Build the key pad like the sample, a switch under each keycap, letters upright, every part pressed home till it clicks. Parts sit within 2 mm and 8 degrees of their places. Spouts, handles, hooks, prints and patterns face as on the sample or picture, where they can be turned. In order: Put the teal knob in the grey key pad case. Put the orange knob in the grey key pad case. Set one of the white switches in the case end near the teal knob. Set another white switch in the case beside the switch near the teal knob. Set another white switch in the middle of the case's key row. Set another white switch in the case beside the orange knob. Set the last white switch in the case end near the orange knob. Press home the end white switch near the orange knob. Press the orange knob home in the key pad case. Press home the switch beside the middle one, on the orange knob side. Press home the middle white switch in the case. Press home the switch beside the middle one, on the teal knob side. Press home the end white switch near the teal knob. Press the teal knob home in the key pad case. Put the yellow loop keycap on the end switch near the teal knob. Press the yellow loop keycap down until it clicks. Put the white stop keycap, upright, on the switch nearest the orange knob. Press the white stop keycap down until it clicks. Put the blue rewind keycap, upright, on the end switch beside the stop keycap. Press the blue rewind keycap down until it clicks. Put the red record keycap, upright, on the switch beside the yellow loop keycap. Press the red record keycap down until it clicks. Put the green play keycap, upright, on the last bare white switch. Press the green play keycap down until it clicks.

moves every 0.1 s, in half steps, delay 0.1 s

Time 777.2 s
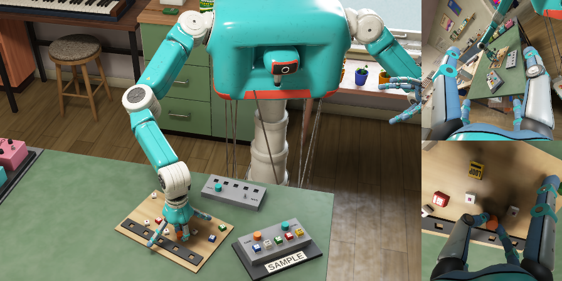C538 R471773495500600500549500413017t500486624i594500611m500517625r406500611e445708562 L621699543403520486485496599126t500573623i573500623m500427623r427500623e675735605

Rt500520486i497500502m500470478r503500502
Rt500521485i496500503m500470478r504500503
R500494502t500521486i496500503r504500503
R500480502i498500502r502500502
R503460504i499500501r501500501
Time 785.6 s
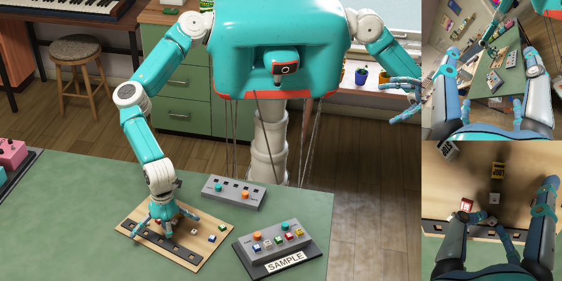C538 R461773499500600500532500405025t500480623i594500611m500519623r404500608e438707567 L621699543403520486485496599126t500573623i573500623m500427623r427500623e675735605

hold
Rt500504500i502500498m500496500
hold
Rt500504500m500496500
Rt500504500m500495500
Rt500504500
Rt500504500m500495500
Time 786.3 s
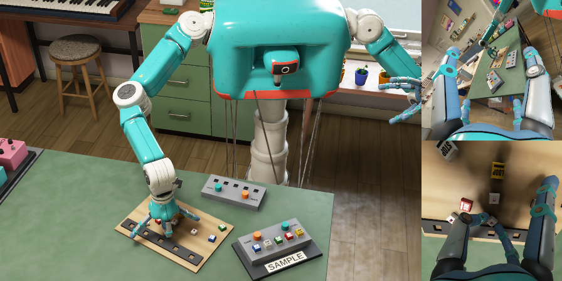C538 R461773499500600500532500405015t500486623i593500611m500514623r404500608e438707567 L621699543403520486485496599126t500573623i573500623m500427623r427500623e675735605

Rt500504500m500495500
Rt500501500m500499500
Rt500503498i502500498m500494497r502500501
Rt500506496i499500501m500489494r505500504
R500490500i496500503m500490494r505500504
R500476502t500507497i495500504m500490495r505500504
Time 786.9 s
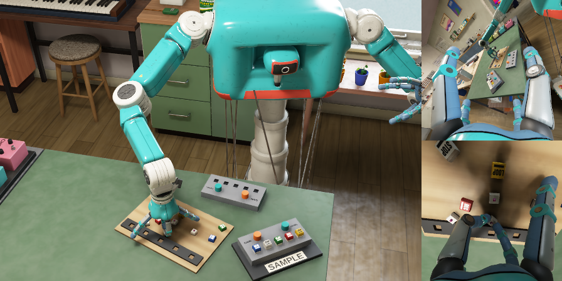C538 R461773499500600500532500405009t500488623i592500612m500511623r407500611e438707567 L621699543403520486485496599126t500573623i573500623m500427623r427500623e675735605

R506456509500496500500i495500504r505500504
R516438522500490500500i495500504r505500504
R531442542500480500500r506500504
R547466563500470500500r506500504
R555488580500464500500r506500503
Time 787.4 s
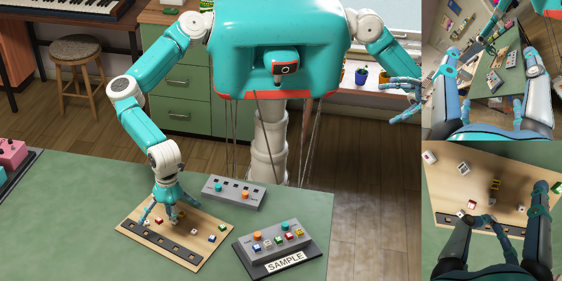C538 R466761505499600500542500409009t500489623i586500617m500511623r414500616e433703569 L621699543403520486485496599126t500573623i573500623m500427623r427500623e675735605

R560496583500460500500r506500503
R562498585502458500500r506500503
R562498585502460500500
R562498585502460500500r504500502
R562498585502460500500
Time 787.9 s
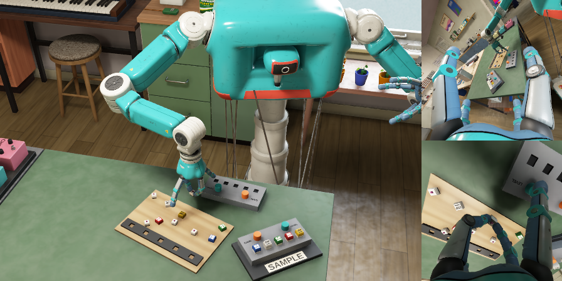C538 R482761527499600500572500430009t500489623i585500618m500511623r422500620e427705575 L621699543403520486485496599126t500573623i573500623m500427623r427500623e675735605

R562498583502460500500
R561500579500460500500e511508492
R549510565500468500500
R531524542500480498500
R516530522502490498500
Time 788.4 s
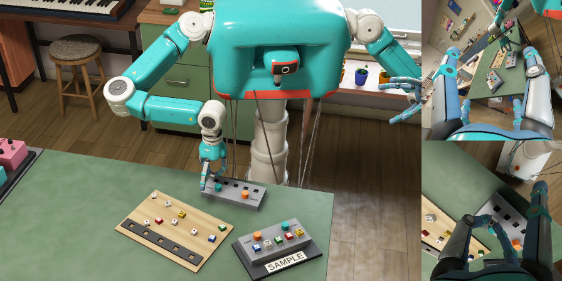C538 R497763547500600500591500459009t500489623i585500618m500511623r424500621e430709575 L621699543403520486485496599126t500573623i573500623m500427623r427500623e675735605

R506526509
R503516504
R500506500
hold
hold
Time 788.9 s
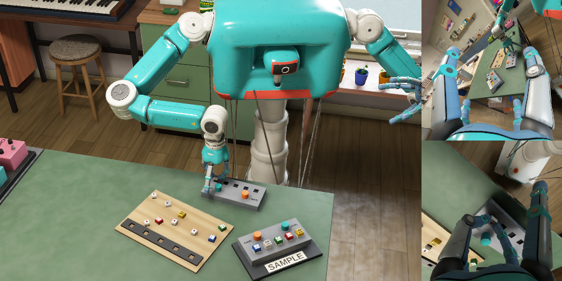C538 R498768548500600500592500460009t500489623i585500618m500511623r424500621e431711575 L621699543403520486485496599126t500573623i573500623m500427623r427500623e675735605

R500498502
R500498500
R500498500500498500500
R500500498
hold
R500502502
R500506502
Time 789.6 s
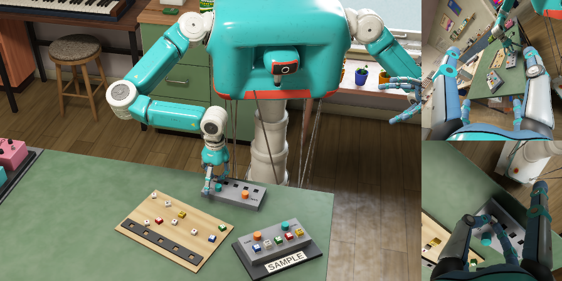C538 R498768548500600500592500461009t500489623i585500618m500511623r424500621e431711575 L621699543403520486485496599126t500573623i573500623m500427623r427500623e675735605

R500506502
hold
hold
R500500500t500505497m500493496
R500502500t500502499m500498499
R500500502t500499500m500501500
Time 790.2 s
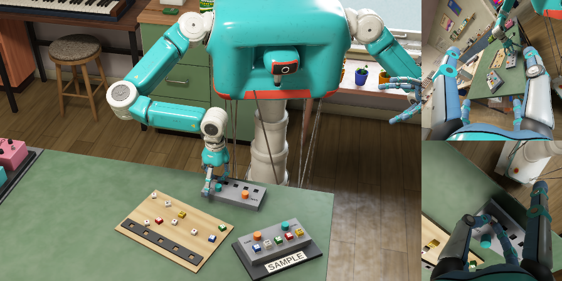C538 R498769548500600500592500461009t500489623i585500618m500511623r424500621e431712575 L621699543403520486485496599126t500573623i573500623m500427623r427500623e675735605

R500496502t500498500m500502500
R500480500t500497500m500503500
R496464501t500496500m500504500
R481458497498494500500t500495500i505500496m500506500r491500495
R462462492500488500500t500496500i506500496r488500494
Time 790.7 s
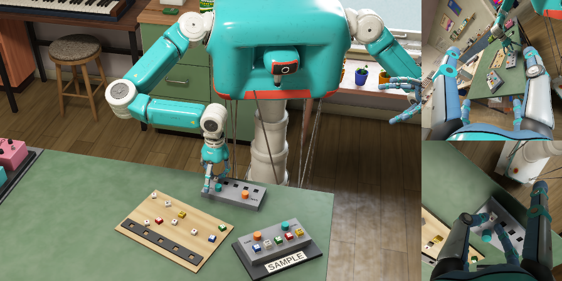C538 R497765548500600500592500462017t500484623i585500618m500515623r424500621e430710575 L621699543403520486485496599126t500573623i573500623m500427623r427500623e675735605

R430474483500480500500i506500495r485500491
R405490477500472500500i507500494r488500492
R391496475500466500500t500499500i506500495r492500494
R387498476500466500500i505500496r495500496
R388498473498466500500
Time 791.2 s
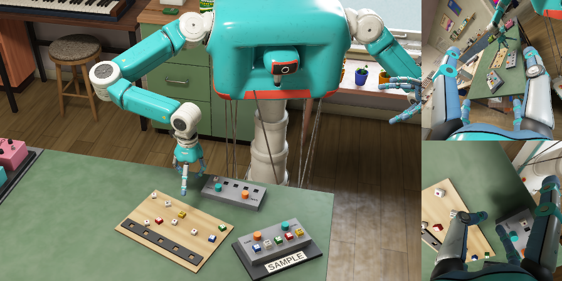C538 R475761542500600500599500484024t500481623i594500610m500519623r406500611e418700584 L621699543403520486485496599126t500573623i573500623m500427623r427500623e675735605

R393500475498466502500r498500498
R407512478498472502500r499500499
R428524483500478500500
R460528490500486500500r498500498
R485524496r498500498
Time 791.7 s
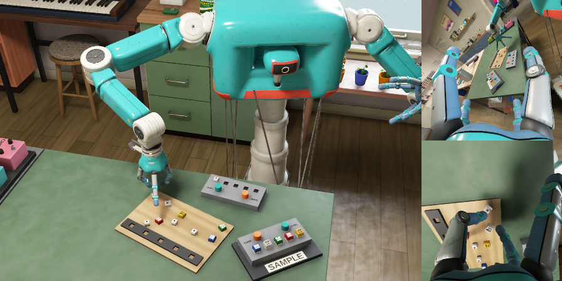C538 R450765536500600500600500510025t500481623i596500609m500519623r405500610e411693594 L621699543403520486485496599126t500573623i573500623m500427623r427500623e675735605

R498514500
hold
hold
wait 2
R498498500500498500500
R496506501
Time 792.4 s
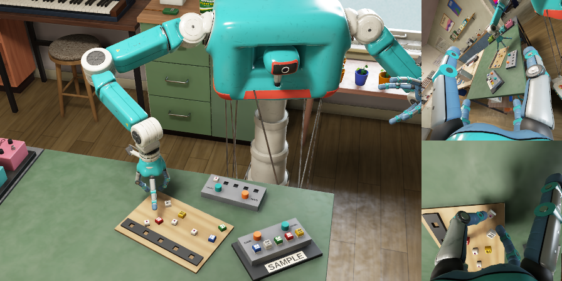C538 R450768536499600500599501510025t500481623i596500609m500519623r405500610e411694594 L621699543403520486485496599126t500573623i573500623m500427623r427500623e675735605

R496516501
R498522500
R500522500
R500512500500500500500
hold
